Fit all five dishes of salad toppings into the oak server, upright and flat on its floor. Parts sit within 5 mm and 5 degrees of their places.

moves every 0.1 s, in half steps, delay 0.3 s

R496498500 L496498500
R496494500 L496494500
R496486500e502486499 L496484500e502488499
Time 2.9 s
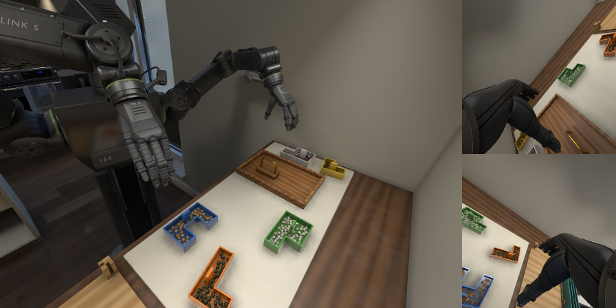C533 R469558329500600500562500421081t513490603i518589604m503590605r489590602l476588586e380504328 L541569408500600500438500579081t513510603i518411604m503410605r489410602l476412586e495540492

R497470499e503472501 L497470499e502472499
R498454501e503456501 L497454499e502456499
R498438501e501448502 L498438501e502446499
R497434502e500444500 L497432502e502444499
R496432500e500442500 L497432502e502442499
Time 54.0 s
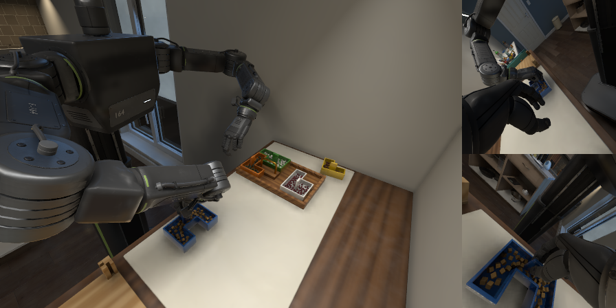C533 R472620353500600500422500562003t512532604i520548605m506547605r492534549l483531548e447541294 L504591397500600501560500580024t513479604i520443605m505443605r492466555l483468550e504538485

R513424461499538498500
R515430453500546500500
R517438449500550500500
R519446448500552500500
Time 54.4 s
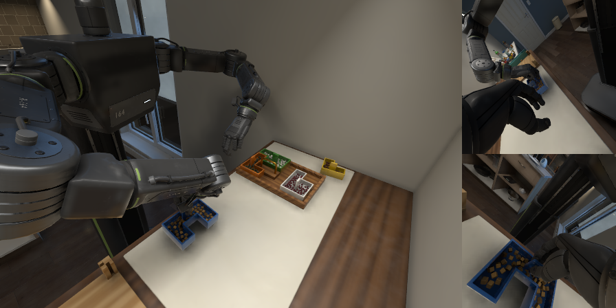C533 R473613351501600500426500567003t512532604i520547605m506547605r492534549l483531548e444536292 L505591397500600501560500580024t513479604i520443605m505443605r492466555l483468550e504538485

R518452446497552499500
R518456446497554499500e446478478
R518458446497554499500
R519460448499552498500
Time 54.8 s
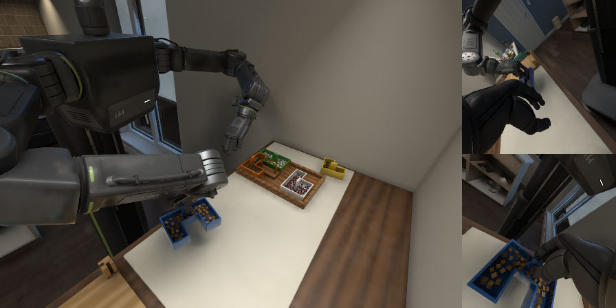C533 R476603343501600500445500583003t512532604i520547605m506547605r492534549l483531548e435532286 L504591397500600501560500580024t513479604i520443605m505443605r492466555l483468550e504538485

R518466453500546500500
R515470460500540500500
R510478470498530501500
R506484480497522499500
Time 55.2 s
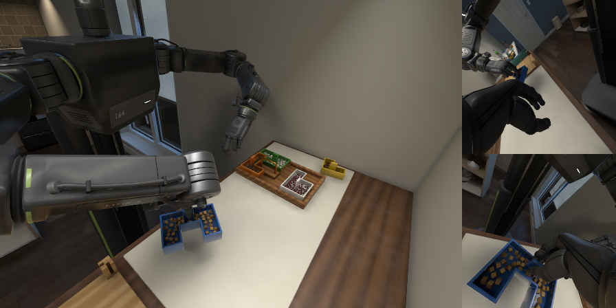C533 R479597335501600499471502596003t512532604i520547605m506547605r492534549l483531548e426529282 L504591397500600501560500580024t513479604i520443605m505443605r492466555l483468550e504538485

R502488489
R501492494499508498500
hold
R498496501500502500500
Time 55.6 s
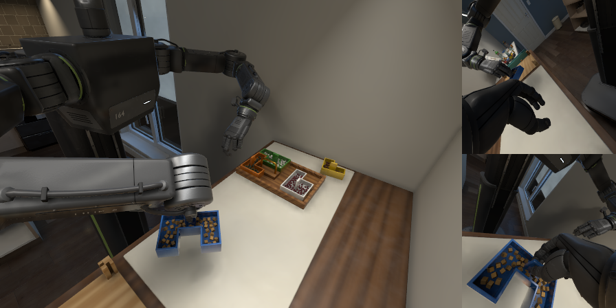C533 R481593329500600498489502599003t512532604i520547605m506547605r492534549l483531548e421528281 L504591397500600501560500580024t513479604i520443605m505443605r492466555l483468550e504538485

hold
hold
hold
hold
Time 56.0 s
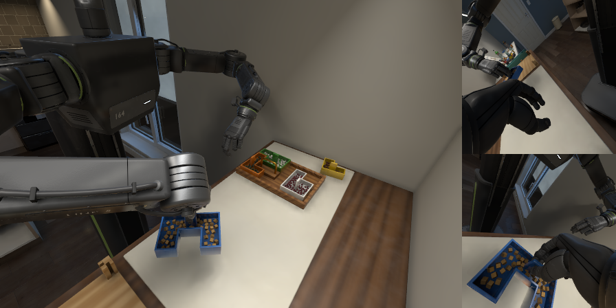C533 R481592328501600498492502600003t512532604i520547605m506547605r492534549l483531548e420528280 L504591397500600501560500580024t513479604i520443605m505443605r492466555l483468550e504538485

R497498502
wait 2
B500501504
B501502515
B502505531
B503507546
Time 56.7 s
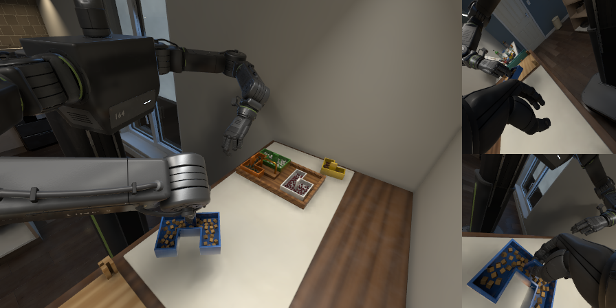C533 R481593328500600498492502600003t512532604i520547605m506547605r492534549l483531548e420528280 L504591397500600501560500580024t513479604i520443605m505443605r492466555l483468550e504538485

B503509559
B503510568
B504511572
R495496503 L497498502 B504512572
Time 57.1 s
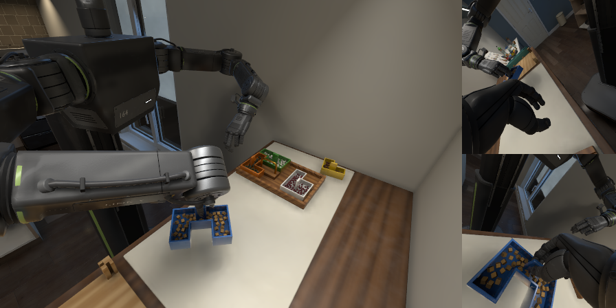C533 R488593336501600498485502599003t512532604i520547605m506547605r492534549l483531548e431528284 L506591406500600501554499584024t513479604i520443605m505443605r492466555l483468550e499538494

B504511568
B503509560
B502507548
B502505534
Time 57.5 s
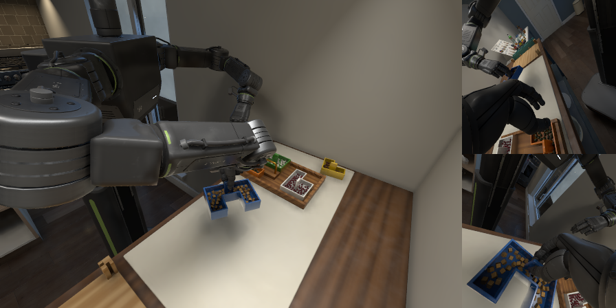C533 R504593360501600498465502594003t512532604i520547605m506547605r492534549l483531548e458528296 L508591432500600501536500593024t513479604i520443605m505443605r492466555l483468550e483538516

B501503518
B501501510
B503501517
B506501533
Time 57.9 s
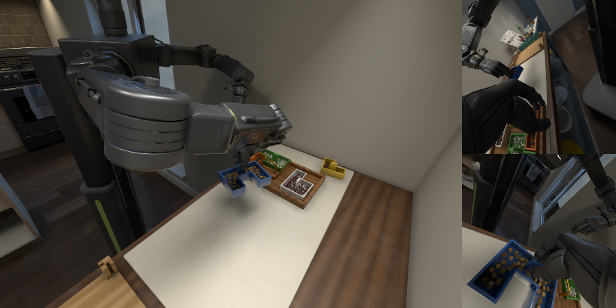C533 R512592379501600498452502588003t512532604i520547605m506547605r492534549l483531548e476528309 L505591451500600500522500598024t513479604i520443605m505443605r492466555l483468550e468538530

B508502550
B509503561
B511504569
B512504573
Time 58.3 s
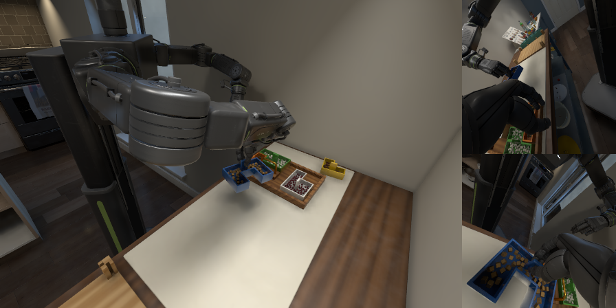C533 R515593384501600499447502585003t512532604i520547605m506547605r492534549l483531548e484528314 L504591456500600501517499599024t513479604i520443605m505443605r492466555l483468550e463538534

B512504573
B510504567
B509503558
B507502546
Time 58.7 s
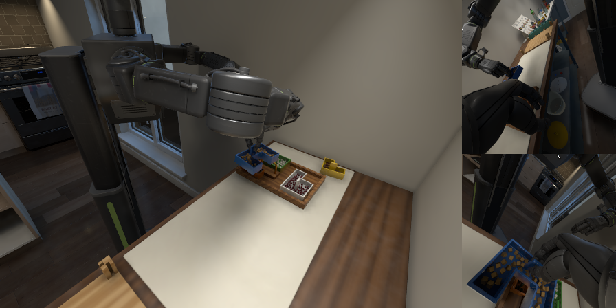C533 R525593409501600499432502573003t512532604i520547605m506547605r492534549l483531548e506528333 L500591477499600500497500600024t513479604i520443605m505443605r492466555l483468550e444538545

B505502531
B502501514
hold
hold
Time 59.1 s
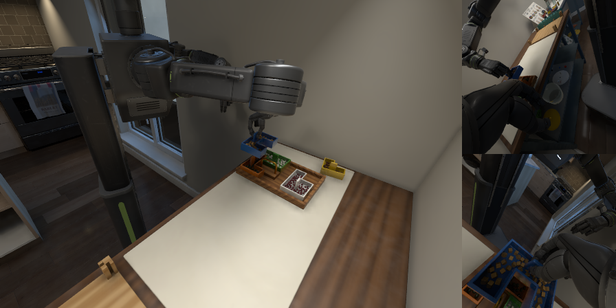C533 R528593432502600499420502560003t512532604i520547605m506547605r492534549l483531548e523528353 L492591494499600500480500598024t513479604i520443605m505443605r492466555l483468550e425538552

hold
hold
hold
hold
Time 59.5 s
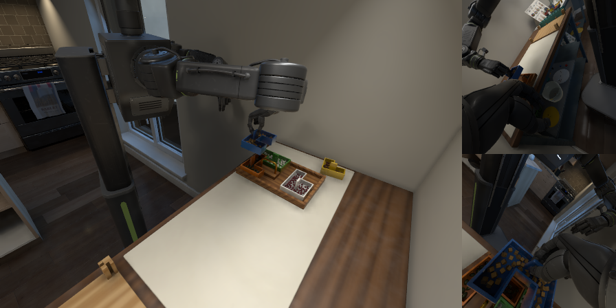C533 R528592434502600499419502558003t512532604i520547605m506547605r492534549l483531548e525528356 L491591496499600500478500598024t513479604i520443605m505443605r492466555l483468550e423538552

hold
hold
R507496496500510500500
R519496493500520500500
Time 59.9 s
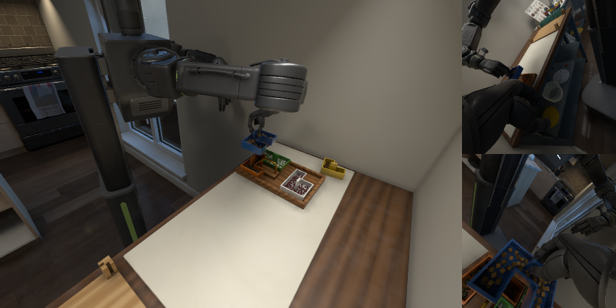C533 R528593435502600499419502558003t512532604i520547605m506547605r492534549l483531548e525528356 L491591497499600500478500598024t513479604i520443605m505443605r492466555l483468550e423538552

R536496486499536498500
R551496480499550498500
R564496474499562498500
R573496470499572498500
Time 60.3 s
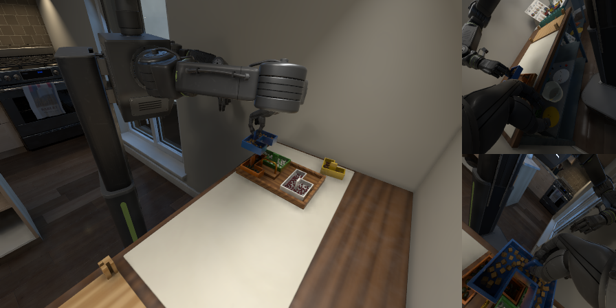C533 R529592434501600499421502561003t512532604i520547605m506547605r492534549l483531548e525528356 L491591496499600500478500598024t513479604i520443605m505443605r492466555l483468550e423538552

R578496470499578498500
R582496469499580498500e481498470
R582496469497580499500e482492476
R582496469497580499500e487494480
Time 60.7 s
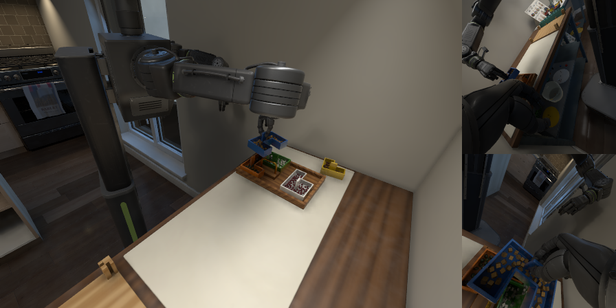C533 R538592431501600498442503581003t512532604i520547605m506547605r492534549l483531548e522529350 L491591496499600500478500598024t513479604i520443605m505443605r492466555l483468550e423538552

R582498469497582499500e489494486
R582496469499582498500e493496488
R584498468499582498500e494490494
R584500468499580498500
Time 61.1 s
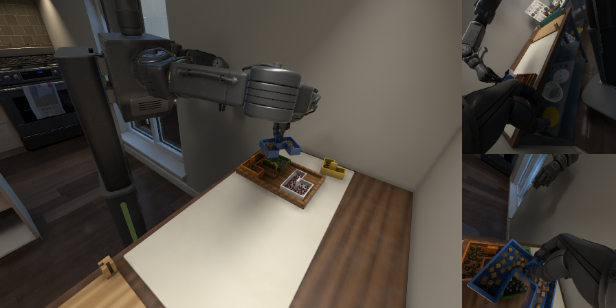C533 R551592426500600496481504598003t512532604i520547605m506547605r492534549l483531548e519528345 L491592496499600500478500598024t513479604i520443605m505443605r492466555l483468550e423538552

R584514468497580499500
R581530470497578499500
R568552476497568499500e516512521
R550566482499552498500
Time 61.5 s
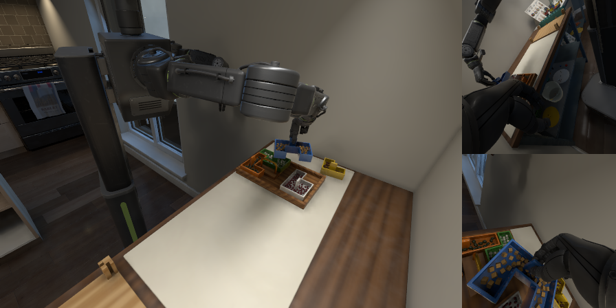C533 R565593421498600496524504597003t512532604i520547605m506547605r492534549l483531548e518527344 L491591496499600500478500598024t513479604i520443605m505443605r492466555l483468550e423538552

R530564488499534498500
R515552493
R503534498
hold
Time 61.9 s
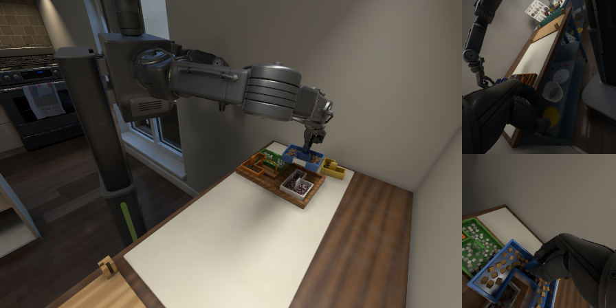C533 R576599417496600496558506581003t512532604i520547605m506547605r492534549l483531548e520528346 L491591496499600500478500598024t513479604i520443605m505443605r492466555l483468550e423538552

hold
hold
hold
hold
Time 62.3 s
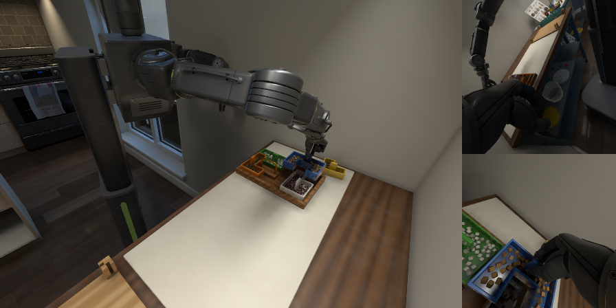C533 R579607416496600496565506576003t512532604i520547605m506547605r492534549l483531548e521530348 L491591496499600500478500598024t513479604i520443605m505443605r492466555l483468550e423538552

hold
hold
hold
hold
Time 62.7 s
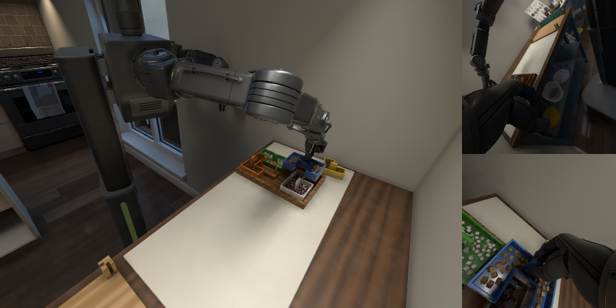C533 R579607416496600496565506576003t512532604i520547605m506547605r492534549l483531548e521530348 L491591496499600500478500598024t513479604i520443605m505443605r492466555l483468550e423538552

R497502502498500501500
R496508505497502502500
R496514505
R497518502
R497524499
R497528499
R496532500
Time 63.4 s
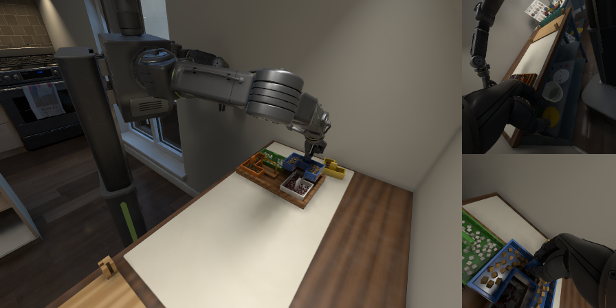C533 R578608417495600495565507576003t512532604i520547605m506547605r492534549l483531548e522531349 L491591496499600500478500598024t513479604i520443605m505443605r492466555l483468550e423538552

R496532500
R496528500
R497520499
R497512499
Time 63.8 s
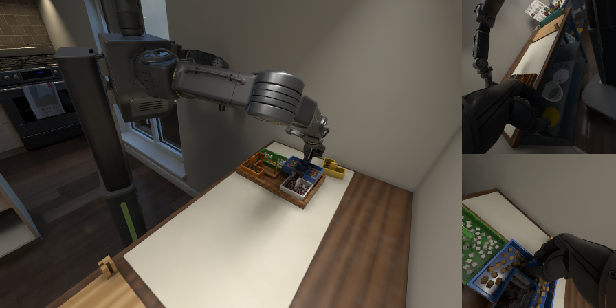C533 R578613417495600495565507576003t512532604i520547605m506547605r492534549l483531548e523532351 L491591496499600500478500598024t513479604i520443605m505443605r492466555l483468550e423538552

hold
hold
hold
hold
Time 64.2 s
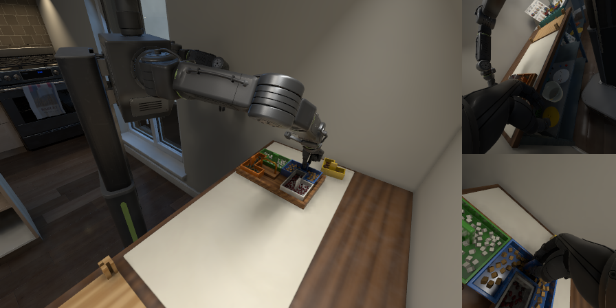C533 R578617417495600495565507576003t512532604i520547605m506547605r492534549l483531548e523534352 L491591496499600500478500598024t513479604i520443605m505443605r492466555l483468550e423538552

R497498502t501510497i499496499m499495498l500499501
Rt499500500i500499500m500499500l500500501
Rt500499500i500501500m500501500l500501500
Rt500499500i500502500m500502500l500501499
Rt500499500i500503500m500503500
Rt500498500i500503500m500503500
Rt500491499i500508500m500508500r500500502l500500501
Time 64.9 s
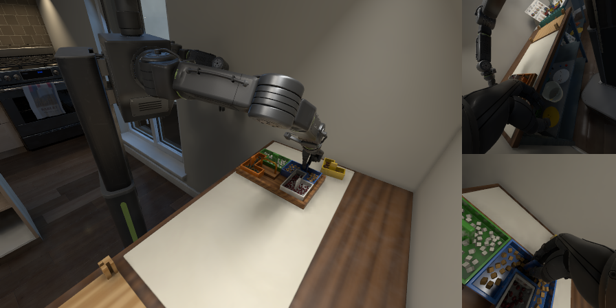C533 R578617417495600495565507576006t512529605i520548605m506548605r492534549l483531548e523534352 L491591496499600500478500598024t513479604i520443605m505443605r492466555l483468550e423538552

Rt501492499r500499504
Rr500499503l500501502
hold
Rr500500502
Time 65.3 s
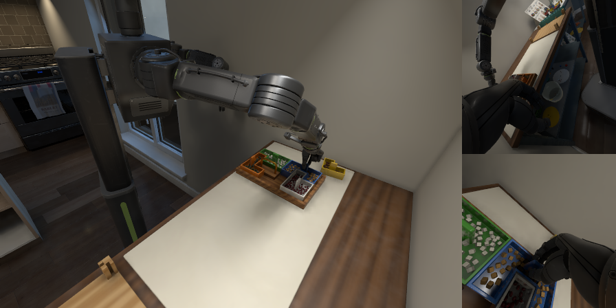C533 R578617417495600495565507576016t512525605i520554605m506554605r492534550l482531548e523534352 L491591496499600500478500598024t513479604i520443605m505443605r492466555l483468550e423538552

hold
R497492499
R497480499r500500502
R506466501500498496500
R522452505497494492500
R547450511493488485500
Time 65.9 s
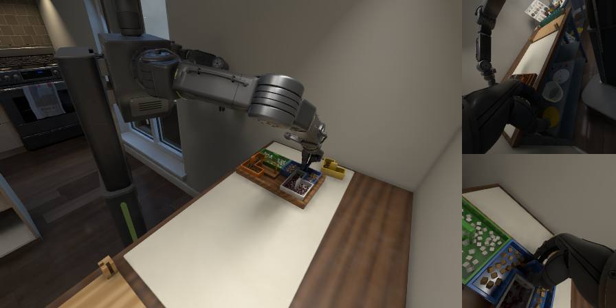C533 R578617417495600495565507576024t513521604i520557605m506557605r492534554l482532550e523534352 L491591496499600500478500598024t513479604i520443605m505443605r492466555l483468550e423538552

R576460516489484479500e524490546
R598474521486480471500e530500566
R612488524486478466500e533512578
R608498522488478465500e531524580
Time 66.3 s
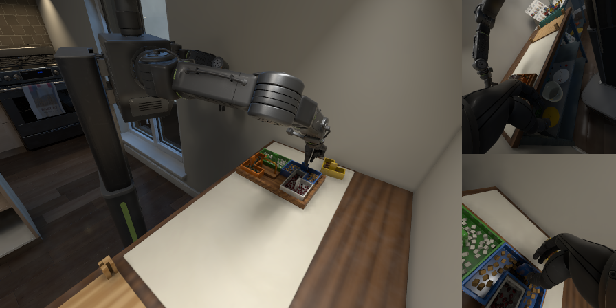C533 R581612417498600494563506577024t513521604i520557605m506557605r492534555l482532550e523533352 L491591496499600500478500598024t513479604i520443605m505443605r492466555l483468550e423538552

R597506519490480469500e523534573
R575512514491484475500
R550516508494488483500
R527518505
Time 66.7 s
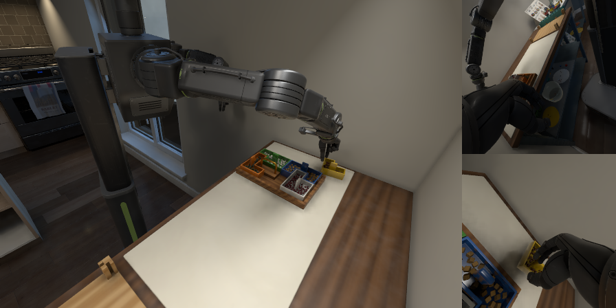C533 R598609420514598487555503583024t513521604i520557605m506557605r492534555l482532550e528533362 L491591496499600500478500598024t513479604i520443605m505443605r492466555l483468550e423538552

hold
R503508501500500496500
hold
hold
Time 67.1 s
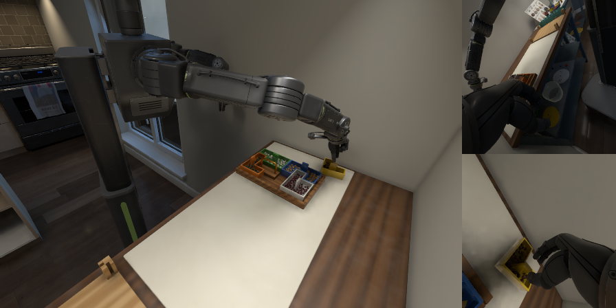C533 R608611422525596485549501587024t513521604i520557605m506557605r492534555l482532550e530538370 L491591496499600500478500598024t513479604i520443605m505443605r492466555l483468550e423538552

hold
hold
R494512499t500502500i500497500m500497500
R496526498t500504500i500495500m500495500
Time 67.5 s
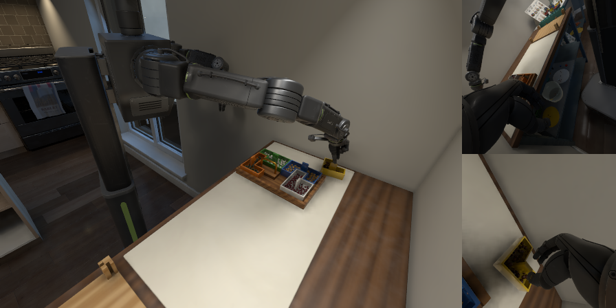C533 R609612422527595485549500587024t513521604i520557605m506557605r492534555l482532550e530539371 L491591496499600500478500598024t513479604i520443605m505443605r492466555l483468550e423538552

R496538498
R497540499t500503500i500495500m500495500
R497530499t500503500i500495500m500495500
Ri500495500m500495500
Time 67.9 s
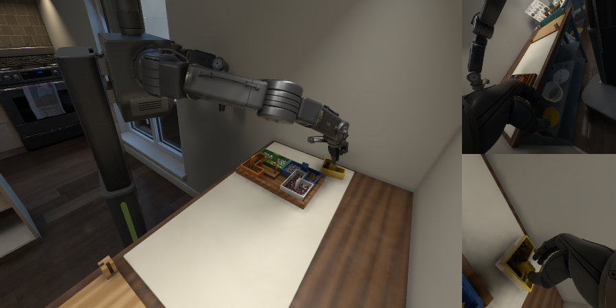C533 R609615422527595485549500587018t513523604i520554605m506554605r492534555l482532550e530540371 L491591496499600500478500598024t513479604i520443605m505443605r492466555l483468550e423538552

R496504500500500500500t500503500i500495500m499495500
Rt500503500i500494500m499495500
Rt499503501i500494500m500495500
Rt499504501i500500499m500501500
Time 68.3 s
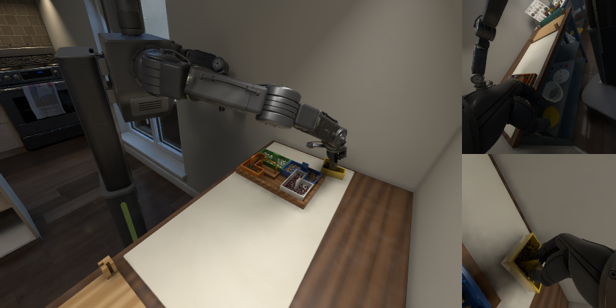C533 R609620422527595485549500587010t513526604i520549606m506549605r492534555l482532550e530544373 L491591496499600500478500598024t513479604i520443605m505443605r492466555l483468550e423538552

Rt500504499i499497499m500498499
Rt501512495i498494497m499495497r500501498l500501499
Rt502518492i498490496m499491495r500500497l500500498
Ri498490495m499491495l501500498
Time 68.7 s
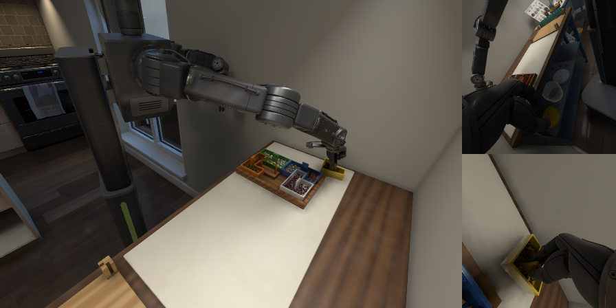C533 R609620422527595485549500587006t512527605i520546606m505546606r492534555l482532550e530544373 L491591496499600500478500598024t513479604i520443605m505443605r492466555l483468550e423538552

Rt503519493i498489496m500491496r500500498l501500498
Ri497490496r500500498l501500498
Rr500500498l501499501
Rl501499501
hold
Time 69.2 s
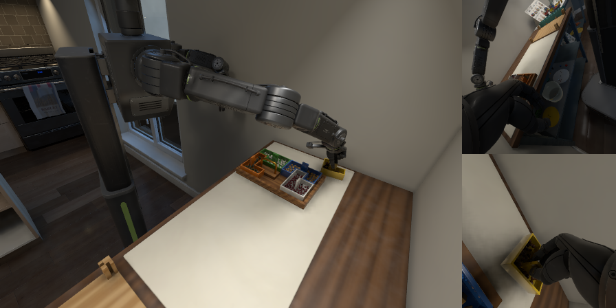C533 R609620422527595485549500587003t513529604i521544605m505545605r492534552l483533548e530544373 L491591496499600500478500598024t513479604i520443605m505443605r492466555l483468550e423538552

Rl501499501
hold
Rl501499501
hold
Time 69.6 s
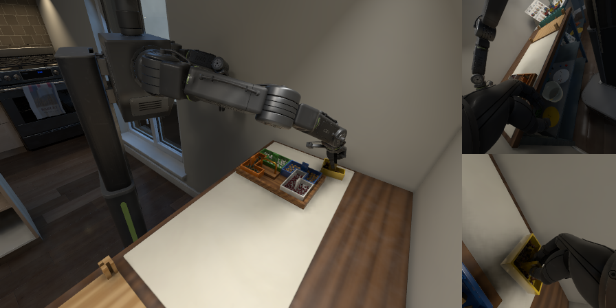C533 R609620422527595485549500587003t513529604i520544605m506544605r492534551l483532548e530544373 L491591496499600500478500598024t513479604i520443605m505443605r492466555l483468550e423538552

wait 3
R496478500
R494456499500498500500
R486426497500492500500
R473402491500484500500e490446447
R446390482502468499500e479446418
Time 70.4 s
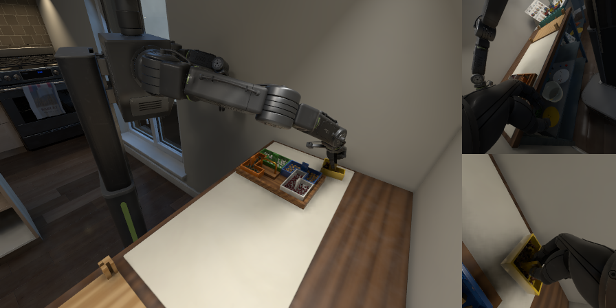C533 R609619422527595485549500587003t513529604i520544605m506544605r492534551l484531549e530544373 L491591496499600500478500598024t513479604i520443605m505443605r492466555l483468550e423538552

R420392470502450499500e463458396
R398418463504434500500e451478389
R386446458504426500500e446494397
R381470457506420501500
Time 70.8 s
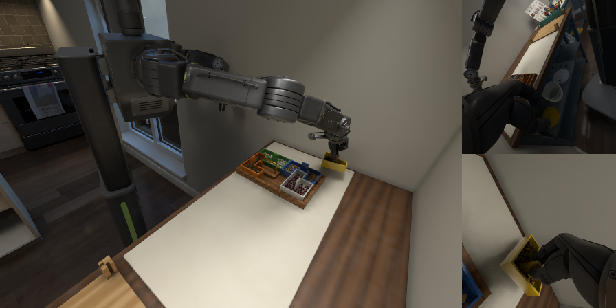C533 R607607421528595487543500590003t513529604i520545606m506545605r492534551l484531549e529537365 L491591496499600500478500598024t513479604i520443605m505443605r492466555l483468550e423538552

R378486456506418501500
R378492456506416501500
R378494456507416503500
R378496456507416503500
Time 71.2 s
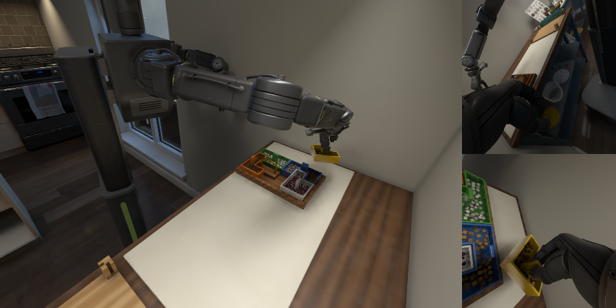C533 R591597415531595499509498600003t513529604i520545606m506545605r492534551l484531549e521534349 L491591496499600500478500598024t513479604i520443605m505443605r492466555l483468550e423538552

R378496456505418504500
R379500458505418504500
R384506459505420504500
R406528467503434505500
